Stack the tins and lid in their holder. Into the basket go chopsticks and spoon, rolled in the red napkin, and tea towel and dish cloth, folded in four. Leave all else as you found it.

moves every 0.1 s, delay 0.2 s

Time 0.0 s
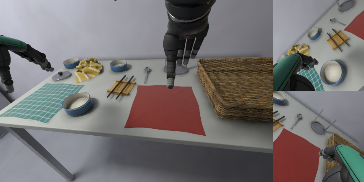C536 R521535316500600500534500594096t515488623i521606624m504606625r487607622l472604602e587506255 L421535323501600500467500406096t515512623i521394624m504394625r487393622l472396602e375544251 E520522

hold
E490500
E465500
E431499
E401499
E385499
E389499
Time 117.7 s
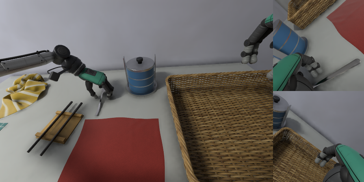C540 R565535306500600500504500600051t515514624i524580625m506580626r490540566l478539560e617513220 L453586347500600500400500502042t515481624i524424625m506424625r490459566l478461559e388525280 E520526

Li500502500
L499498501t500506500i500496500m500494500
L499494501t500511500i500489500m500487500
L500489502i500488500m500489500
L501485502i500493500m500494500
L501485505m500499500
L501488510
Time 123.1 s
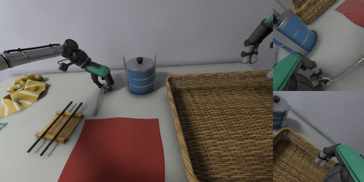C540 R565535306500600500504500600051t515514624i524580625m506580626r490540566l478539560e617513220 L454586361500600500400500505000t516459621i523446624m506445623r490458557l478458552e399523291 E520526

Lm500504498
Lt501492497i499506498m500505498
L500499500t501491497i499507497
L500495500
L500492500i499506498
L500490500t501490497m500504499
L500490499
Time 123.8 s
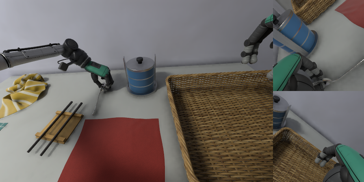C540 R565535306500600500504500600051t515514624i524580625m506580626r490540566l478539560e617513220 L455585361500600500400500505000t516459622i523447624m506446623r490457556l478458551e399522291 E520526

L500490500i499508497m500505498
L500493500
L500496500t501489496
hold
hold
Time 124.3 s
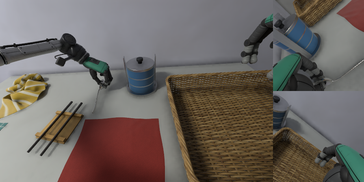C540 R565535306500600500504500600051t515514624i524580625m506580626r490540566l478539560e617513220 L455581361500600500400500505000t516459623i523447625m507446624r490457556l478458551e399521291 E520526

hold
R500497499 L500497500
R499490498e500500503 L500490499501500500500e500492498
R499482498501500500500e499497504 L500481499e502481497
R499475498e497490502 L500474499e504473497
R500474498e496489504 L499474498e504475498
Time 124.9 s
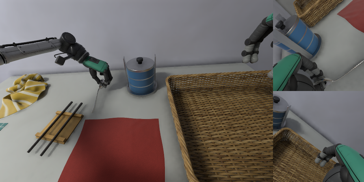C539 R565534306499600500504500600051t515514624i524580625m506580626r490540566l478539560e617515222 L455580362500600501400500505000t516459623i523447625m507446624r490457556l478458551e399520291 E520526

R500478500e496489503 L500478499e503479498
R499483501e497487500 L500483500e503480499
R500485500e497486498 L500485501e504481499
R500484499e497486498 L500483500e504482499
R500482499e497486499 L500482499e503481499
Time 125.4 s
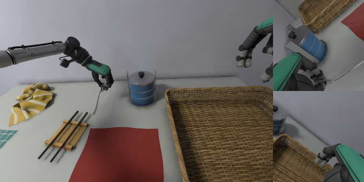C536 R567535312500600501505499600051t515514624i524580625m506580626r490540566l478539560e617520228 L457581368500600501400500506000t516459623i523447625m507446624r490457556l478458551e404520296 E520526

R500484500e497487499 L500484500e504483499
R500486501e497488499 L500486500e503485499
R500485501e497487499 L500484500e504484499
R500484500e496485498 L500484500e505483498
R500483500e496485499 L500483500e506482499
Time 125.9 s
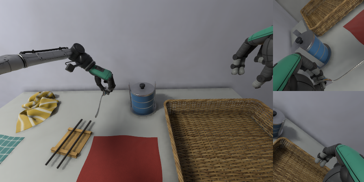C534 R569538316500600501505499600051t515514624i524580625m506580626r490540566l478539560e617524232 L459583373500600500400500506000t516459623i523447625m507446624r490457556l478458551e408523300 E520526

R500484501e496485499 L500485500e506481500
R500491501e497491500 L500491500e506486500
R501499501499500500500e498499502 L500499500
hold
hold
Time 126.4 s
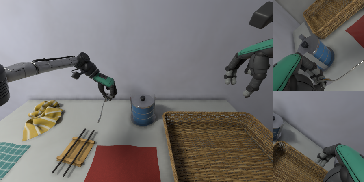C531 R571544322500600501505499600051t515514624i524580625m506580626r490540566l478539560e617532236 L461589378500600500400500506000t516459623i523447625m507446624r490457556l478458551e412528305 E520526

L500497501500500500500
hold
B498500502
B489503512
B475506528
